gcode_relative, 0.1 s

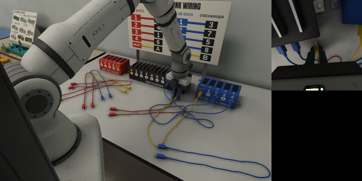R 376 -504 775, 0 1 -100, -81 -59 0, 12. Base. Camera -309 -173 1316, 82 -15 -56, -21 -98 -4

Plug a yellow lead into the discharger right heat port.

G91 G1 X0.0 Y0.0 Z10.0 A0.0 B0.0 C0.5 S0.0
